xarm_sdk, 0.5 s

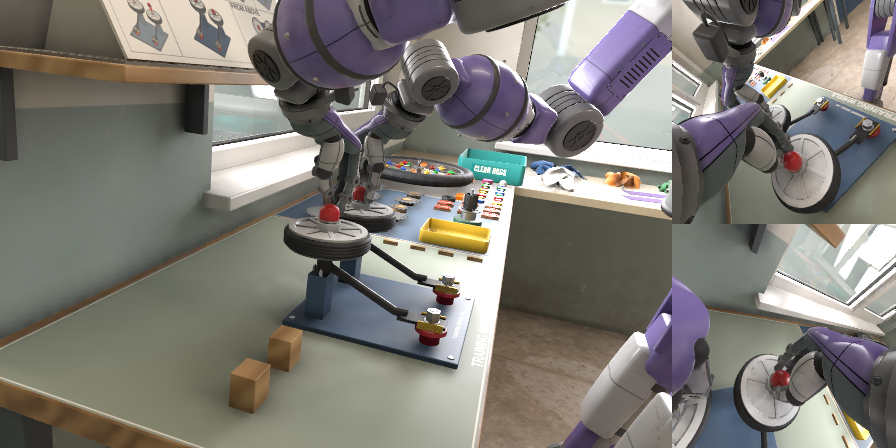R 456 -76 166, 1 0 -100, 77 -64 0, 21, tips 14 27 125, 26 63 126, 6 63 125, -10 43 56. L 457 66 173, 1 -2 -100, 25 97 -2, 0, tips 6 -51 118, 24 -56 125, 6 -58 127, -10 -41 62. Base. Camera 231 756 349, 29 -92 -27, -94 -33 10
right.set_servo_cartesian([455.9, -75.9, 165.6, 179.8, -0.4, 50.5])
right.set_gripper_position(184)
right.move_thumb(13.7, 26.9, 124.7)
right.move_index(26.1, 62.9, 126.4)
right.move_middle(5.9, 62.7, 125.4)
right.move_ring(-9.9, 43.0, 56.0)
left.set_servo_cartesian([456.8, 66.3, 172.9, -179.1, 0.8, 165.6])
left.set_gripper_position(0)
left.move_thumb(6.5, -51.3, 118.0)
left.move_index(23.9, -55.5, 124.7)
left.move_middle(6.4, -57.8, 126.8)
left.move_ring(-9.8, -40.5, 62.1)
base.move(0.0, 0.0, 0.0)

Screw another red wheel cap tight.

right.set_servo_cartesian([456.3, -74.5, 165.5, 179.7, 0.3, 94.6])
right.set_gripper_position(351)
right.move_thumb(14.8, 18.7, 124.0)
right.move_index(24.6, 74.1, 125.2)
right.move_middle(6.1, 73.0, 125.3)
right.move_ring(-9.9, 41.9, 61.1)
left.set_servo_cartesian([455.9, 74.4, 167.6, -179.7, 0.3, 166.0])
left.move_thumb(14.9, -42.0, 123.0)
left.move_index(22.8, -53.6, 124.0)
left.move_middle(5.7, -50.2, 123.5)
left.move_ring(-9.8, -40.5, 62.2)
